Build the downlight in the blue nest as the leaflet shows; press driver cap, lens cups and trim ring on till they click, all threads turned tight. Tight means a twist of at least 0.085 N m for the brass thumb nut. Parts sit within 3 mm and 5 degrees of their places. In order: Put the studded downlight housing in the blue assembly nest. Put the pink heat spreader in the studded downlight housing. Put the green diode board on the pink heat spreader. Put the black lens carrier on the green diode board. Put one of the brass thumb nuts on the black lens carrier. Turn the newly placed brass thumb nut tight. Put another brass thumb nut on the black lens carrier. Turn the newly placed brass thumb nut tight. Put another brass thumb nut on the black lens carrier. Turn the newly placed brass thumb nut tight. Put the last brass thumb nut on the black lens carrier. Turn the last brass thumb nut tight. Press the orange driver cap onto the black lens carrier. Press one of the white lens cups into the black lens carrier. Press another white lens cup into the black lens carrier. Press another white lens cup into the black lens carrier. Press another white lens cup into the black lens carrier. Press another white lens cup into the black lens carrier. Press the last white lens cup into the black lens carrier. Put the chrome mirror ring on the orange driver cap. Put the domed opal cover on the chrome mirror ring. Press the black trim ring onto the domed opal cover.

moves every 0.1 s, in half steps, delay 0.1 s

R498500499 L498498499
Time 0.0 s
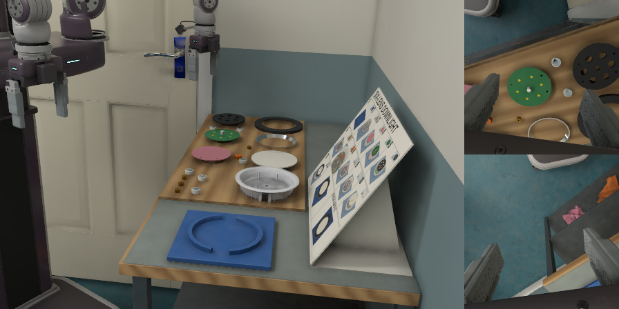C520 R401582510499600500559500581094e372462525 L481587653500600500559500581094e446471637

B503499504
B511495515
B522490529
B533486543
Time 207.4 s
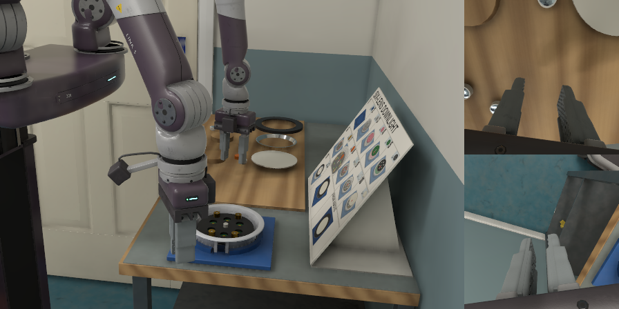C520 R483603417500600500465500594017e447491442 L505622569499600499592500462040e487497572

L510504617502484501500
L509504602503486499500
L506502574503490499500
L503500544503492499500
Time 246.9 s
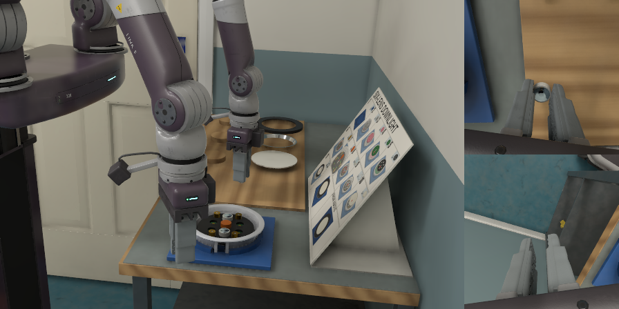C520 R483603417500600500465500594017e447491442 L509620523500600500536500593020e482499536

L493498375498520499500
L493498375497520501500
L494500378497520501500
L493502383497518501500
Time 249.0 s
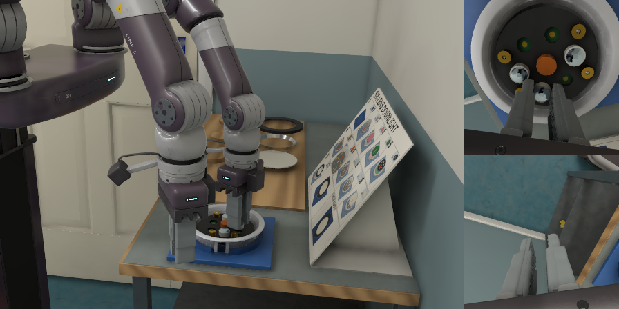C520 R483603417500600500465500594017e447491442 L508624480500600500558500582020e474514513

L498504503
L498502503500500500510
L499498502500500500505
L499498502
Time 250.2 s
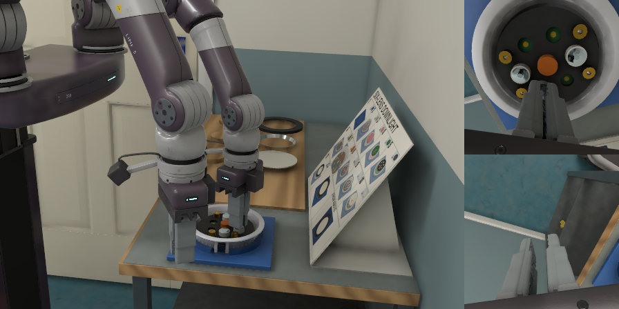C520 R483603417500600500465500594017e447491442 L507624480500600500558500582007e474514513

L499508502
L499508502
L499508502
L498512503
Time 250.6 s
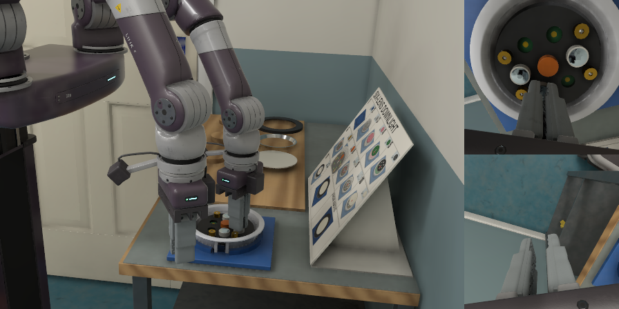C520 R483603417500600500465500594017e448491442 L507625479501600500558500582007e474515513

L498514503
hold
L499514502
hold
hold
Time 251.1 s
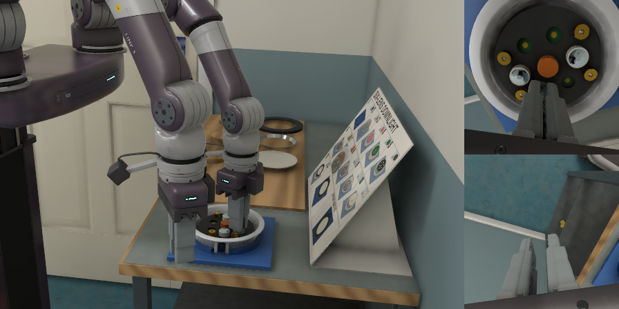C520 R483603417500600500465500594017e448491442 L507625480501600500558500582007e474516513

R500502519500500500522 L499508502
R498504541 L498498503
R496506571 L499480506
R492508596 L499460513
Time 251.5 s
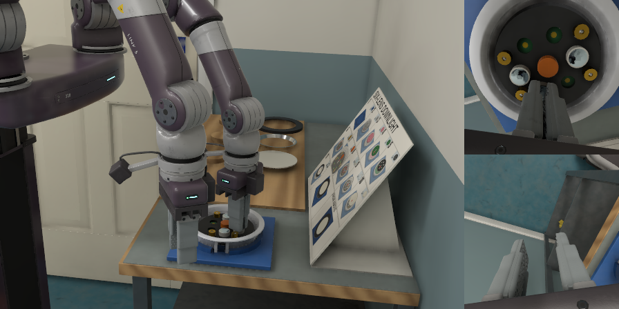C520 R483604423500600500465500594039e449490446 L507625480500600500558500582007e474514513

R490510611 L498454537
R490512619 L499460566
R491514620 L502472591
R493516621502498501500 L504482611
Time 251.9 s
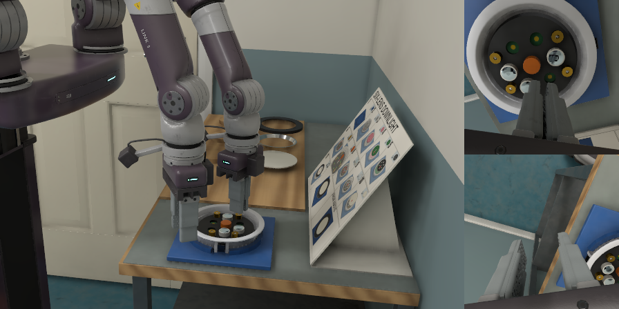C520 R482607446500600499465501594039e451488460 L508616489501600499558500582007e475502520

R492514622 L502486621
R490514621 L503488624502500501500
R491514620 L501488623
R491514620503498499500 L502488621
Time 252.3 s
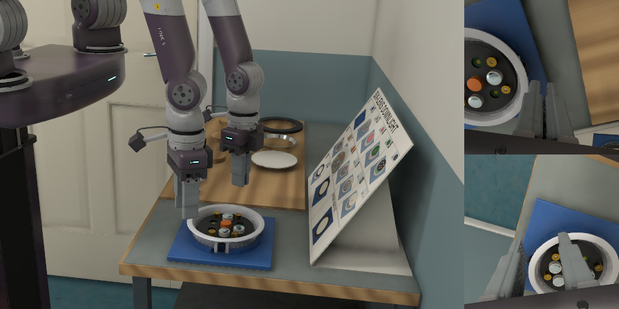C520 R481611472500600499464501593039e454489477 L509613515500600499558501582007e479494535

R490516621 L501488623
R491516620 L502488621
R492514618 L503488620
R491514620 L504488623
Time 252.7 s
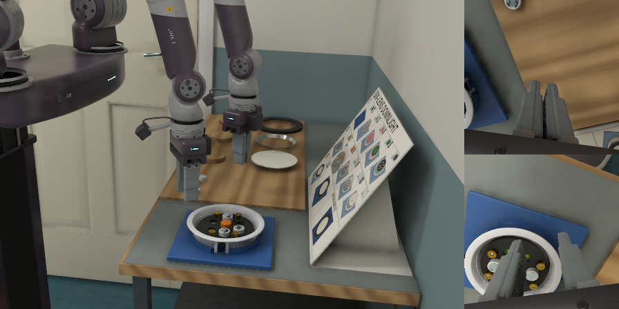C520 R479614498500600499463501593039e454492495 L509611541500600498558501582007e482488552

R490514619 L504488623
R490514621 L501488623
R490514619503498499500 L500486620
R491514617 L501486619
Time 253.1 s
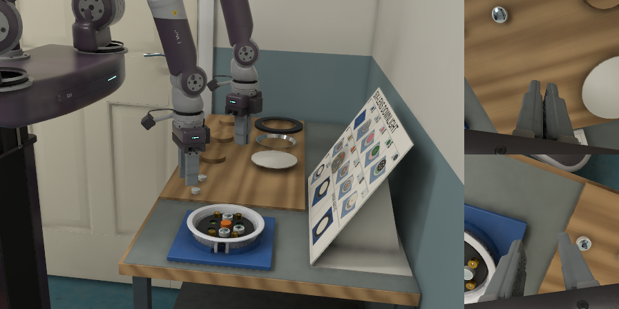C520 R478617523500600499463501593039e451498512 L510608567500600498558501582007e482486570

R492516615 L503488620
R492514618 L502488621
R491514612 L502486621
R492512603504498500500 L503486620
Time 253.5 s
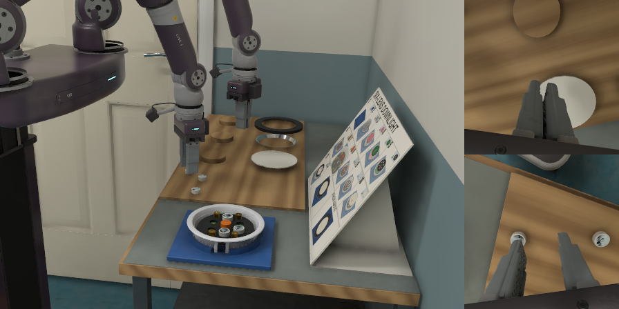C520 R477621548500600499463501593039e447506526 L511606593500600498558501582007e480485587

R492508580 L504486615
R496504552 L503488605
R499502525 L501490581
L499492554
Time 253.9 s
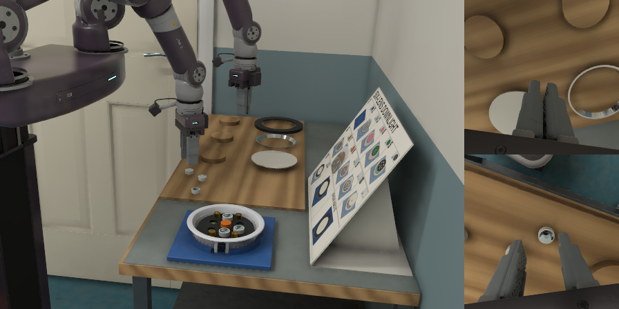C520 R476623563500600500462500592039e445512531 L511604617500600498558501582007e477487599

R497498501 L499494528
R497498498500500500500
hold
hold
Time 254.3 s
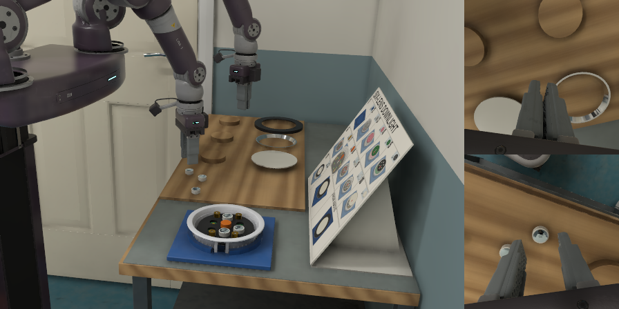C520 R476623564500600500462500592039e445512531 L512603622500600499558501582007e477488601

hold
L498498499
L498498496
R498498496 L499498494
hold
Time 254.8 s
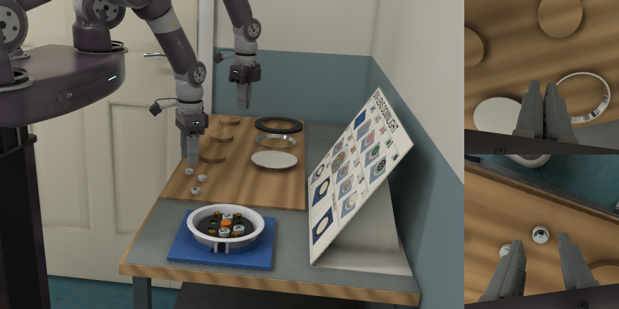C520 R476623564500600500462500592039e445512531 L512603622500600500558500582007e477488601

hold
hold
R498508499500500500490
R498520499
R498528496
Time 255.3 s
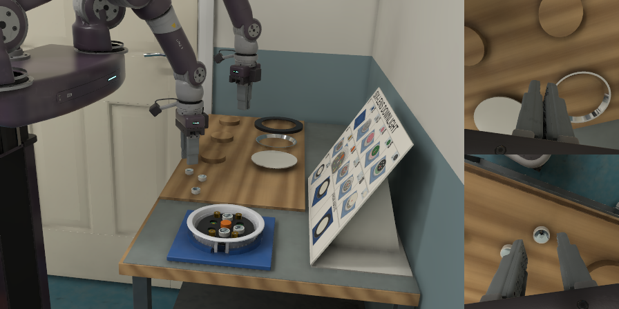C520 R476625563500600500462500592029e445514532 L512603622500600500558500582007e477488601

R498530499
R498524499
R497514498
hold
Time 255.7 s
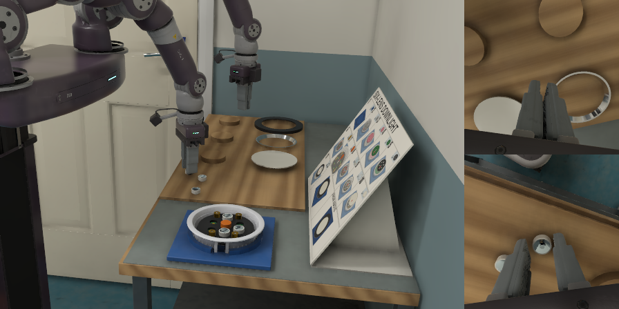C520 R476630563500600500462500592029e446518532 L512603622500600500558500582007e477488601

hold
R498498499
R498498499500500500487
hold
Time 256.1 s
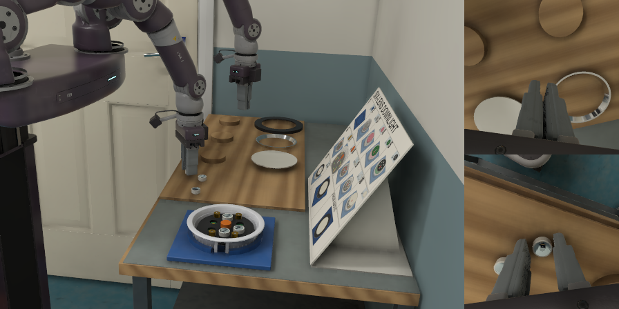C520 R476631563500600500462500592024e446519532 L512603622500600500558500582007e477488601

hold
hold
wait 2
R499490497
R500480496
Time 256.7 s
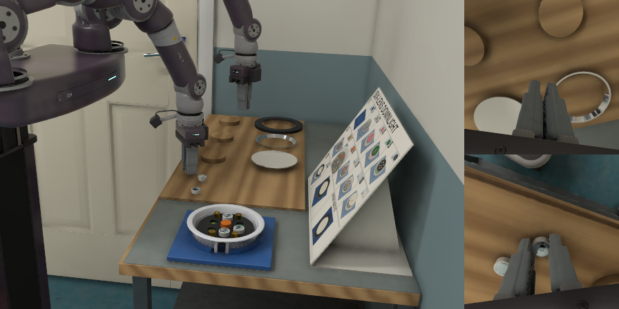C520 R476630563500600500462500592020e446518532 L512603622500600499558500582007e477488601

R505466480
R513458461
R526460436
R532468414
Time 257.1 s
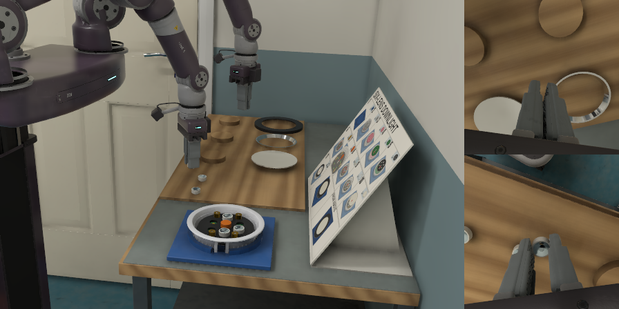C520 R479623555500600500462500592020e448510527 L512603622500600499558501582007e477488601

R538480401
R541492396
R541498396498498499500
R543498393
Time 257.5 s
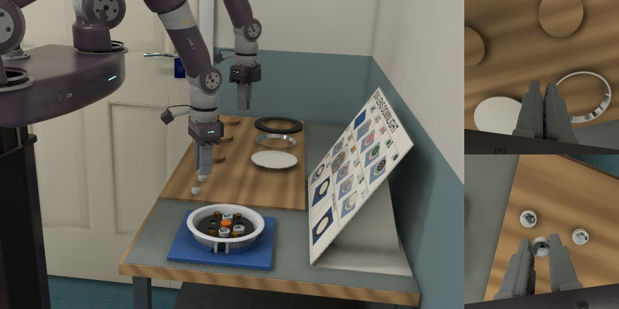C520 R488620534500600501461499592020e455505514 L512603622500600499558501582007e477488601

R542500392
R541500393
R543500393498498499500
R543500393
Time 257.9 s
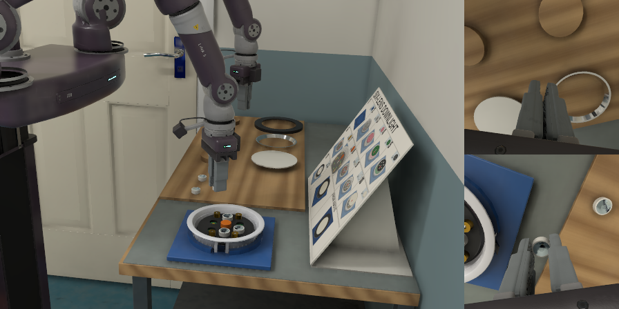C520 R497620511500600501460499592020e461504499 L512603622500600499558500582007e477488601

R542500394
R539502399
R532506419
R521510440498498499500
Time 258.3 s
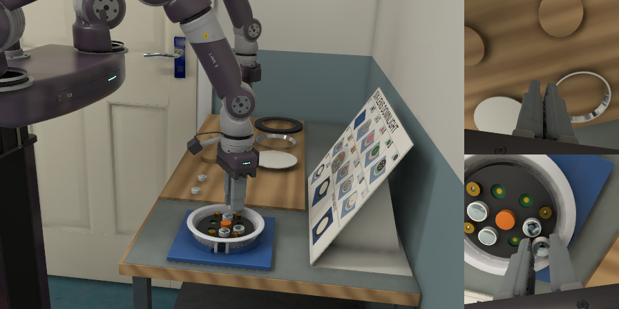C520 R506621491499600501460499592020e465507486 L512603621500600500558500582007e477488601

R511508467
R503508488
hold
hold
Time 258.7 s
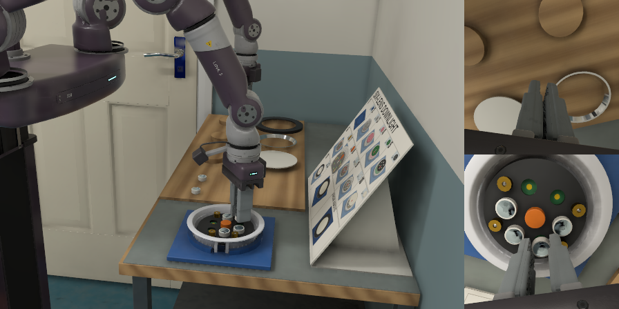C520 R507623487500600500459500591020e466509483 L512603622500600499558500582007e477488601

hold
R498502496
R498504496
R499504497
R498502499
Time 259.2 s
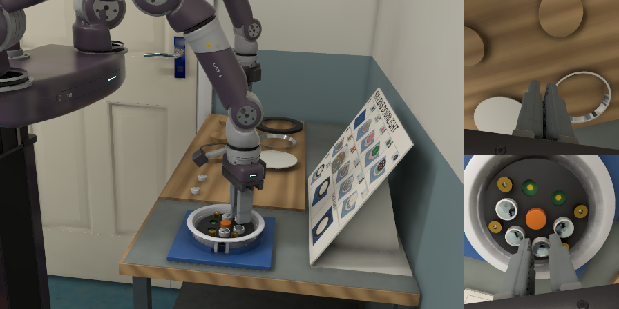C520 R507624486500600500459500591020e466510483 L512603622500600500558500582007e477488601

hold
R497500498500500500510
R498500499500500500505
hold
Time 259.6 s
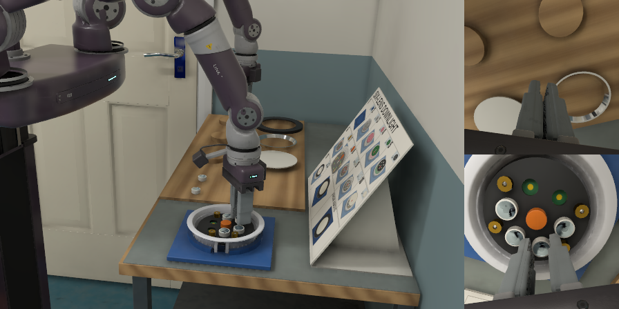C520 R507624486500600500459500591030e467510483 L512603622500600500558500582007e477488601

hold
hold
R498496499
R497494501500500500483
R497494501
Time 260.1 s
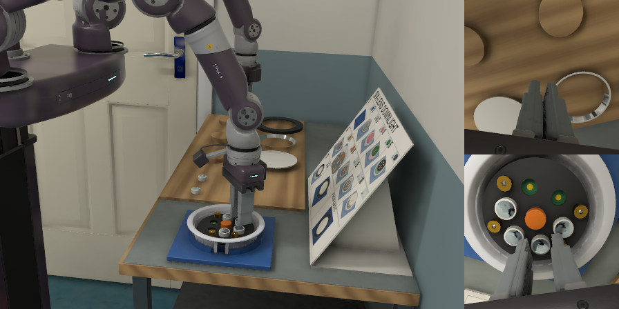C520 R508624486500600500459500591006e466510483 L512603621500600500558500582007e477488601

hold
R498500499
R498504499
R498506499
